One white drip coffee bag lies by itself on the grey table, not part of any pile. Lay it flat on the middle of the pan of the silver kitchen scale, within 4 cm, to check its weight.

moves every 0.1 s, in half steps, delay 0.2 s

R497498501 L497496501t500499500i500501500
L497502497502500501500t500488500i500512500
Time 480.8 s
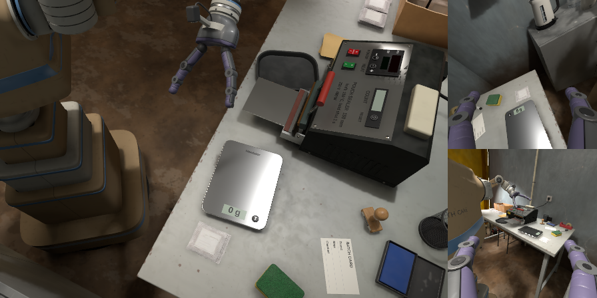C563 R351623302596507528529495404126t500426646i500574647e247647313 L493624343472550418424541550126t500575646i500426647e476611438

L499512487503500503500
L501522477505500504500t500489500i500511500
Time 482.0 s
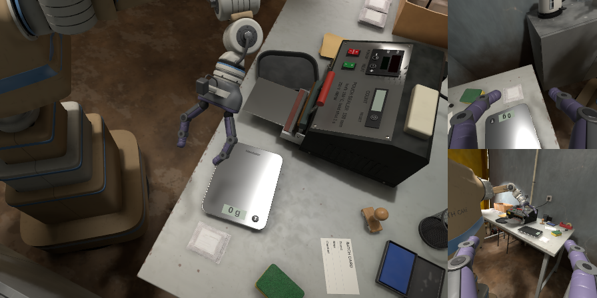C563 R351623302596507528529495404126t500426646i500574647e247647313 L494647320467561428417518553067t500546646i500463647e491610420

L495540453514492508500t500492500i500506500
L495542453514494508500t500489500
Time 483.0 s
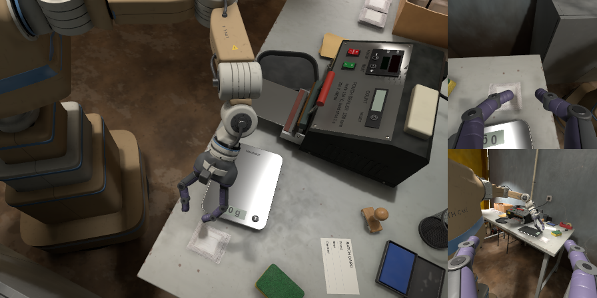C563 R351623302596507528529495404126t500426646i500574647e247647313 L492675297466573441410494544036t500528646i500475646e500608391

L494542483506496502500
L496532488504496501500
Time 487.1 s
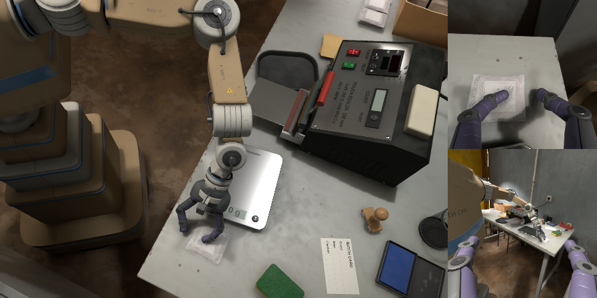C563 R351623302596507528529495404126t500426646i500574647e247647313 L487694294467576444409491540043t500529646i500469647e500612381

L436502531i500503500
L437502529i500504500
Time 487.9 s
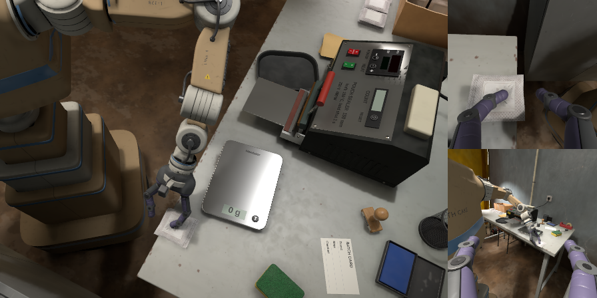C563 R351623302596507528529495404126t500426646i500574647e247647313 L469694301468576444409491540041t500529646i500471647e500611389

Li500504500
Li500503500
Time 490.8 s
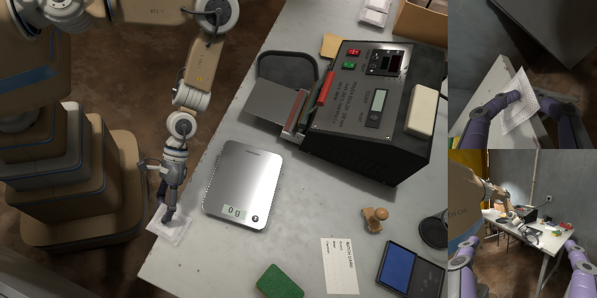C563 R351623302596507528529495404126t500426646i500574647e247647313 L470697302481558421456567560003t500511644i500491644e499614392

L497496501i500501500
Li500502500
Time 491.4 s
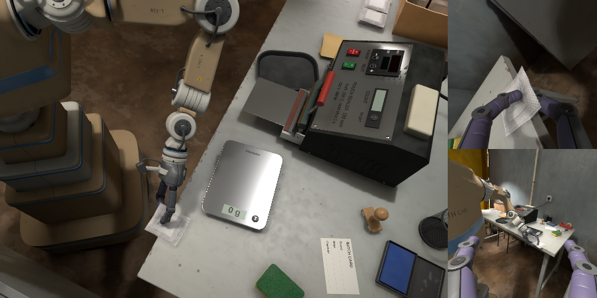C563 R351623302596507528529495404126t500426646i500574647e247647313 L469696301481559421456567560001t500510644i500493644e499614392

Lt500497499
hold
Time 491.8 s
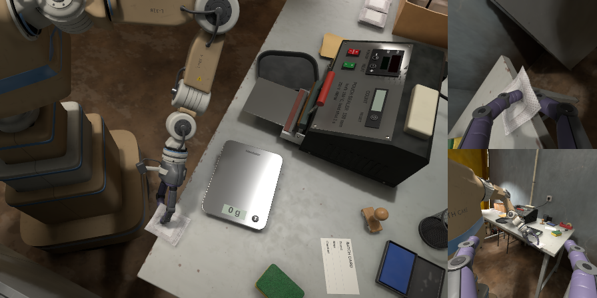C563 R351623302596507528529495404126t500426646i500574647e247647313 L469696301481559421456567560001t500510644i500493644e499614392

L499482502
L499468502
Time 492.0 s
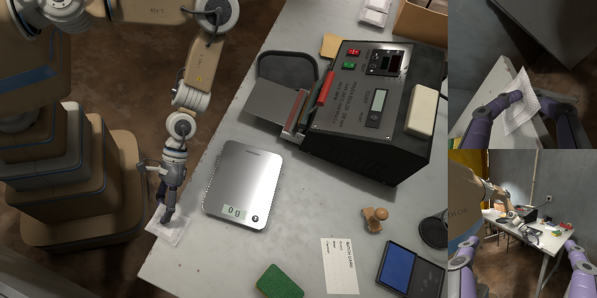C563 R351623302596507528529495404126t500426646i500574647e247647313 L470696302481559421456567560001t500510645i500493644e499614392

L507450505i500505499
L513438510500498500500
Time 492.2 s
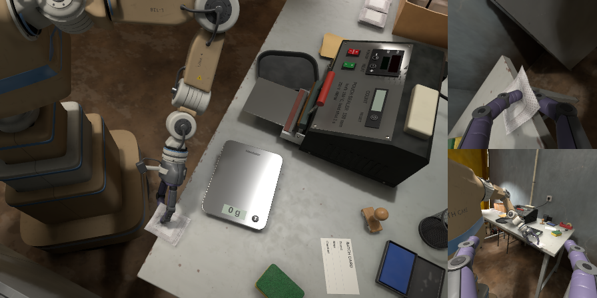C563 R351623302596507528529495404126t500426646i500574647e247647313 L470694302481559421456567560001t500510645i500493644e499612394

L525430518500486500500i500505498e490474558
L537428527498472499500t500496499i500506498e482476573
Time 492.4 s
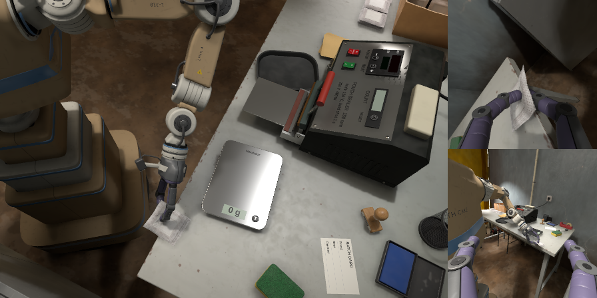C563 R351623302596507528529495404126t500426646i500574647e247647313 L471688302481559421456567560001t500510645i500492645e499609399

L551436535497466501500e476478568
L559450540499466502500
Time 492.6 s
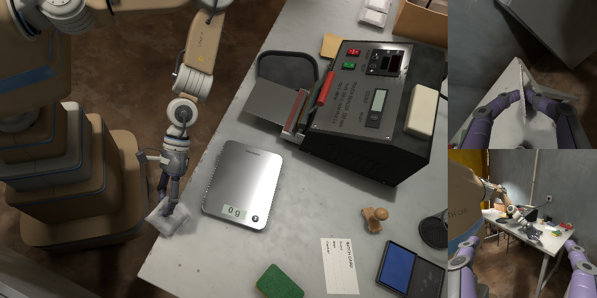C563 R351623302596507528529495404126t500426646i500574647e247647313 L474681304487559420452567557001t500510645i500492645e496606407

L566462545500466500500t500496499i500507497
L569472544498466499500
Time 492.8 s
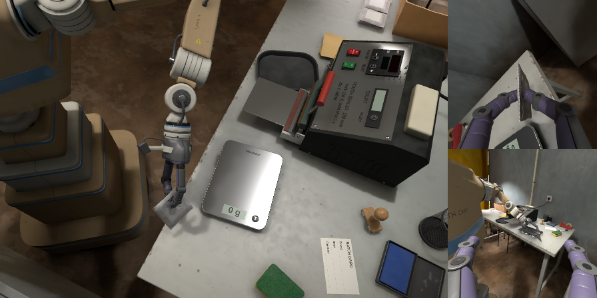C563 R351623302596507528529495404126t500426646i500574647e247647313 L481674308498558419444567549001t500509645i500492646e493603414

L572482545497466501500
L572490545497466501500t500495498i500508497
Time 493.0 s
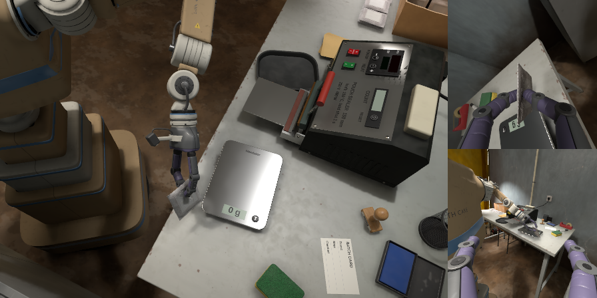C563 R351623302596507528529495404126t500426646i500574647e247647313 L489671313508558419439567542001t500509645i500492646e490601420

L574500546498464499500
L571506545500466500500e488500521
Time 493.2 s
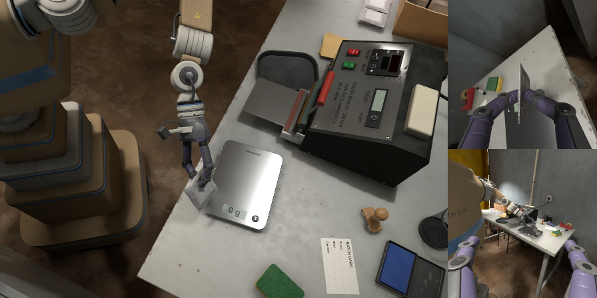C563 R351623302596507528529495404126t500426646i500574647e247647313 L497670318518557420433567533001t500510645i500492645e488599423

L563508542500470500500
L553510536498474499500
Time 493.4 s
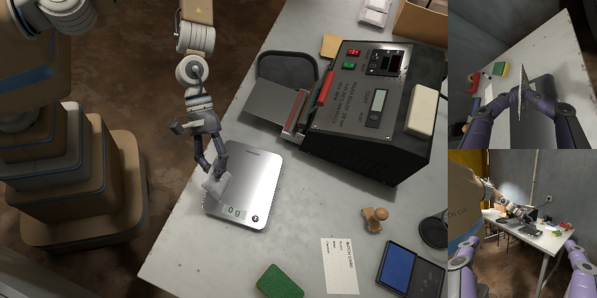C563 R351623302596507528529495404126t500426646i500574647e247647313 L505670323529557423430567524001t500510645i500492645e487599426

L539512526500484500500
L529510520500494500500
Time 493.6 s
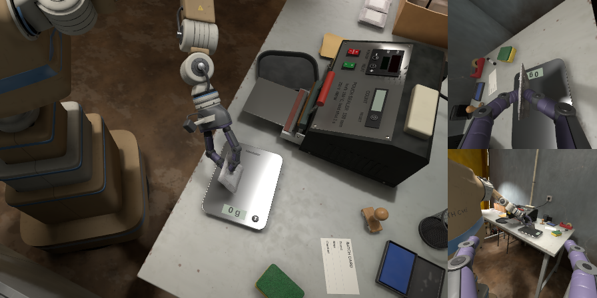C563 R351623302596507528529495404126t500426646i500574647e247647313 L513671328537557426427567516001t500510645i500492645e486599427

L515504512
hold
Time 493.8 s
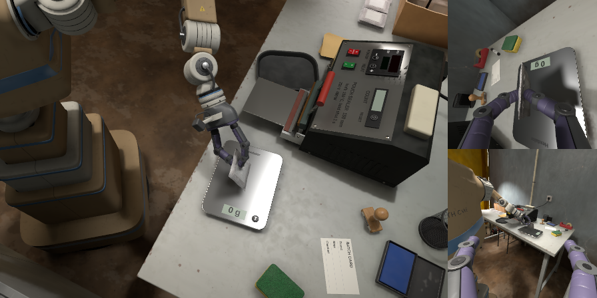C563 R351623302596507528529495404126t500426646i500574647e247647313 L517673330540557428426567512001t500510645i500493645e486600427

L497496501
hold
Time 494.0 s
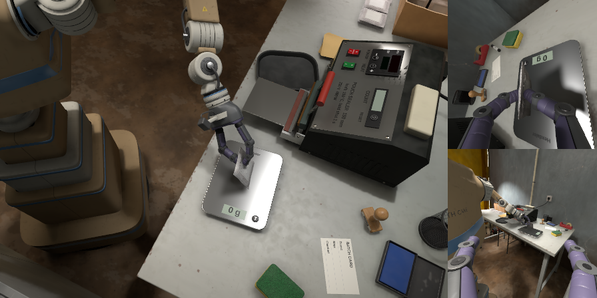C563 R351623302596507528529495404126t500426646i500574647e247647313 L518674331540557428426567512001t500510646i500493645e486599427

hold
hold
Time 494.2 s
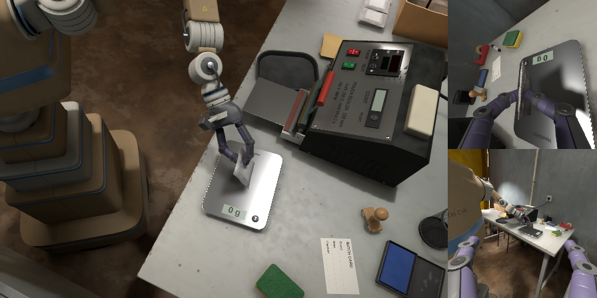C563 R351623302596507528529495404126t500426646i500574647e247647313 L518674331540557428427567512001t500510646i500493645e486599427

hold
L493504502499500502500
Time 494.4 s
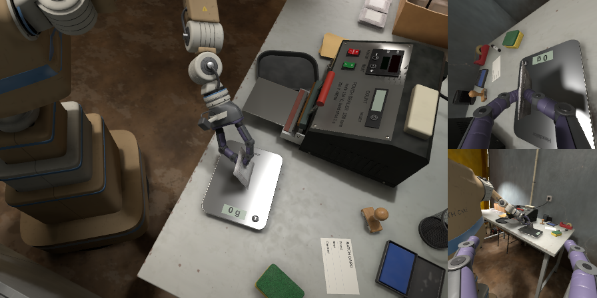C563 R351623302596507528529495404126t500426646i500574647e247647313 L518674331540557428427567512001t500510646i500493645e486600427

L488514504500500504500
L483522504502500507500
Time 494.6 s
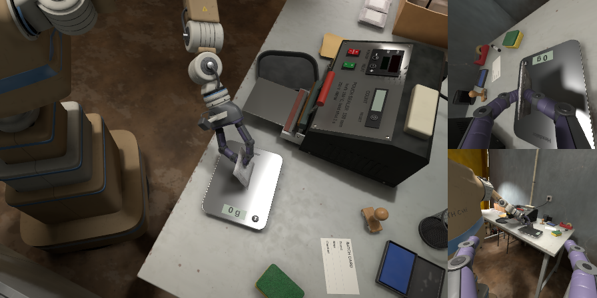C563 R351623302596507528529495404126t500426646i500574647e247647313 L518674331540557428426567512001t500510646i500493645e486600427

L480526503503500510500
L477528504502500511500
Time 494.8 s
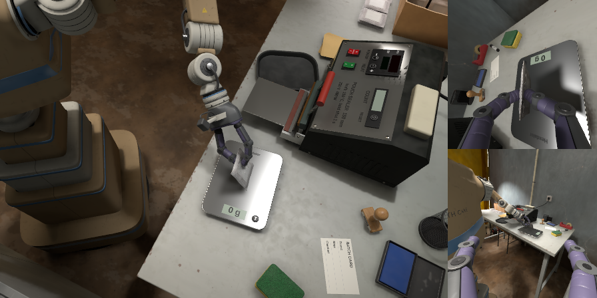C563 R351623302596507528529495404126t500426646i500574647e247647313 L517676331539558428425565512001t500510646i500493645e486600426

L476530506503500514500
L474534507503500519500
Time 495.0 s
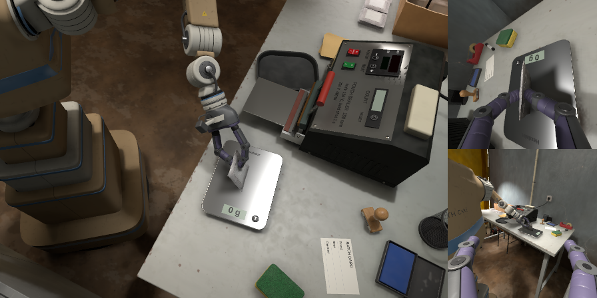C563 R351623302596507528529495404126t500426646i500574647e247647313 L515680332537560429422562513001t500510646i500493645e487601425

L478532506504500523500
L490518503504500529500t500498499i500502499
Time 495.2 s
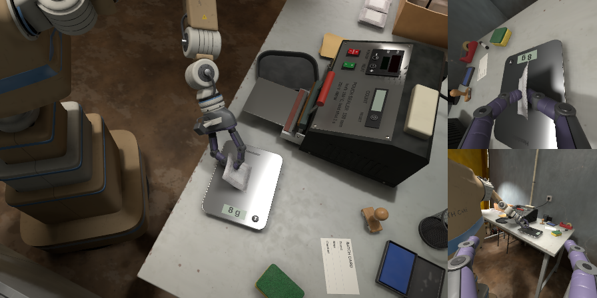C563 R351623302596507528529495404126t500426646i500574647e247647313 L511685332532564430418555513001t500510646i500493645e488601424

L502504501506500534500t500505500i500494500
L511498500507500537500t500510501i500488501
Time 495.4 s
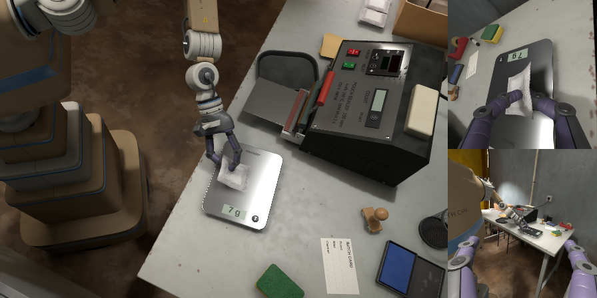C563 R351623302596507528529495404126t500426646i500574647e247647313 L510688332524568431412546514001t500510645i500492646e489601422

L513498499507500537500t500511501i500487501
L516500498505500536500
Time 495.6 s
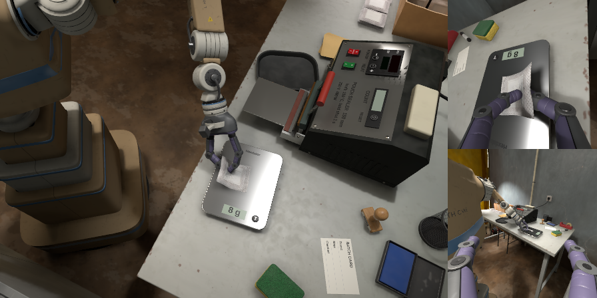C563 R351623302596507528529495404126t500426646i500574647e247647313 L510688332517571432408536515004t500512645i500491645e490600421

L513502499506500534500i500496501
L508502501505500530500
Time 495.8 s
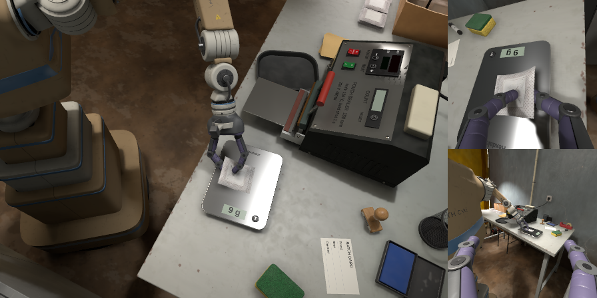C563 R351623302596507528529495404126t500426646i500574647e247647313 L512688332504575434403519515022t500520646i500481646e491600419

L502502501505500526500
L500500500503500514500
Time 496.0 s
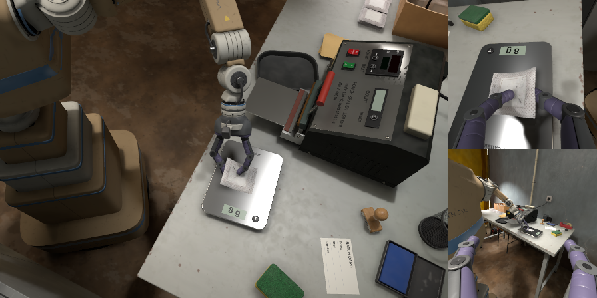C563 R351623302596507528529495404126t500426646i500574647e247647313 L513689332497576435402510516024t500521646i500480647e492601416

L500498500500500504500
hold
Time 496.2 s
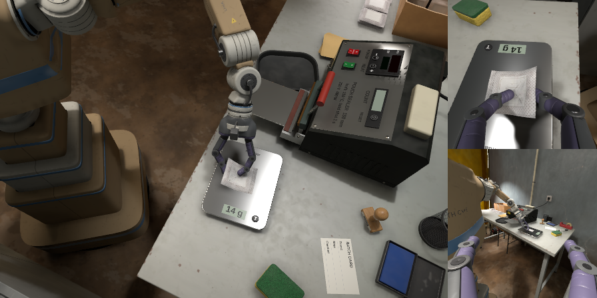C563 R351623302596507528529495404126t500426646i500574647e247647313 L513689332490577437401501516024t500521646i500480647e493601415

hold
Li500500499
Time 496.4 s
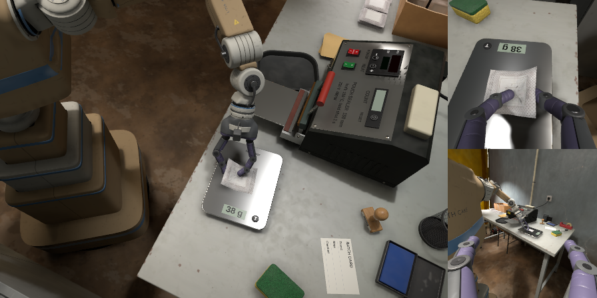C563 R351623302596507528529495404126t500426646i500574647e247647313 L513689332490577436401500516024t500521646i500480647e493601414

hold
L497498501
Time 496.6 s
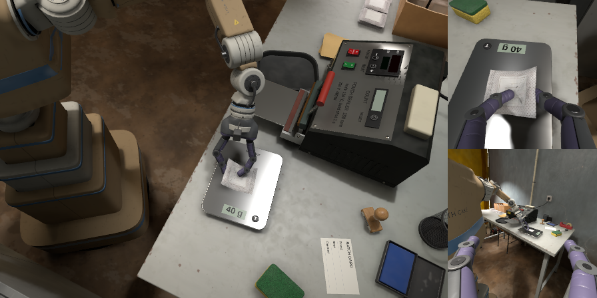C563 R351623302596507528529495404126t500426646i500574647e247647313 L513689332490577436401500516024t500521646i500480647e493601414

hold
L497498501t500499500
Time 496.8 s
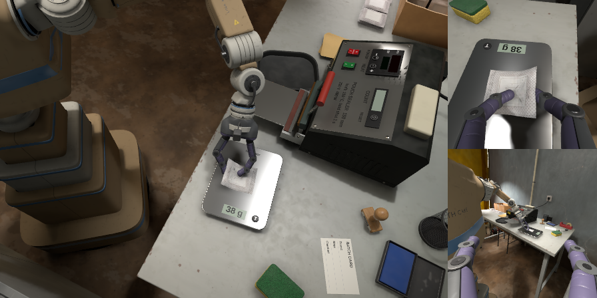C563 R351623302596507528529495404126t500426646i500574647e247647313 L513690332490577436401500516024t500521646i500480646e493601414

Li500500501
hold
